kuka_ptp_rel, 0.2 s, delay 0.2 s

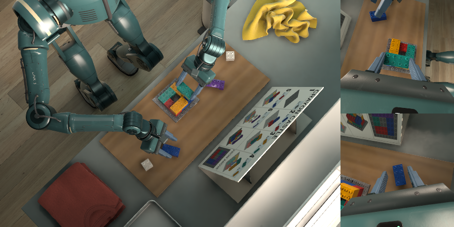R joints 72 38 -75 87 -116 57 20, 624 -140 61, 53 30 -80, 50 -87 0, 54. L joints 73 34 -71 89 -81 68 -40, 513 39 98, 2 -62 -79, -100 -3 0, 62. Torso joints 257. Base. Camera 951 -405 1711, -24 20 -95, 68 74 -2

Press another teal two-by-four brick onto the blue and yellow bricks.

L: GRIP(51.7)
